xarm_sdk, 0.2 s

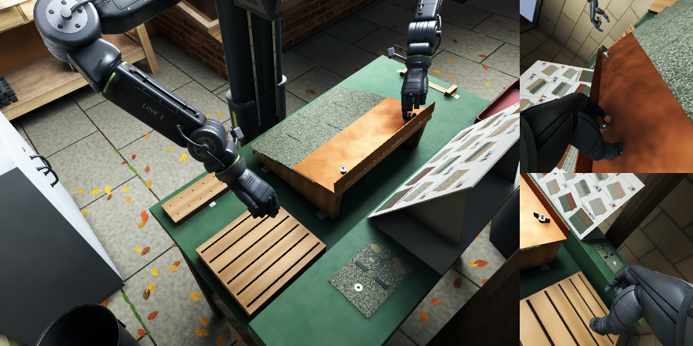R 371 -382 1001, -1 1 -100, 96 29 0, 29, tips 12 10 104, 13 68 105, 5 36 62, -8 34 56, -18 33 50. L 382 154 960, 20 0 -98, -42 90 -8, 27, tips 13 -13 104, 13 -68 105, 5 -36 62, -8 -34 55, -18 -32 50. Base. Camera 724 -628 1625, -53 38 -76, 65 76 -8
right.set_servo_cartesian([370.7, -381.9, 1001.0, -179.7, -0.4, 106.9])
right.set_gripper_position(310)
right.move_thumb(12.2, 10.2, 104.4)
right.move_index(12.8, 68.1, 105.2)
right.move_middle(5.4, 36.3, 62.5)
right.move_ring(-8.4, 33.6, 55.5)
right.move_little(-17.5, 33.0, 49.8)
left.set_servo_cartesian([381.5, 154.2, 960.5, -175.2, 10.3, -154.3])
left.set_gripper_position(284)
left.move_thumb(12.9, -12.8, 104.4)
left.move_index(12.8, -68.2, 105.2)
left.move_middle(5.0, -36.4, 62.2)
left.move_ring(-8.2, -33.9, 55.2)
left.move_little(-17.9, -32.5, 49.8)
base.move(0.0, 0.0, 0.0)

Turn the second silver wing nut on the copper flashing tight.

right.set_servo_cartesian([370.4, -381.7, 1001.2, -179.8, -0.4, 106.9])
right.move_thumb(12.2, 10.3, 104.4)
right.move_index(12.8, 68.2, 105.2)
right.move_middle(5.4, 36.1, 61.6)
right.move_ring(-8.5, 33.5, 54.8)
right.move_little(-17.3, 33.0, 50.0)
left.set_servo_cartesian([375.8, 157.8, 959.6, -175.2, 10.2, -154.4])
left.set_gripper_position(254)
left.move_thumb(12.9, -12.9, 104.4)
left.move_index(13.8, -63.2, 105.2)
left.move_middle(5.0, -36.9, 62.7)
left.move_ring(-8.3, -34.4, 54.9)
left.move_little(-17.8, -32.5, 49.8)
base.move(0.1, 0.1, 0.0)
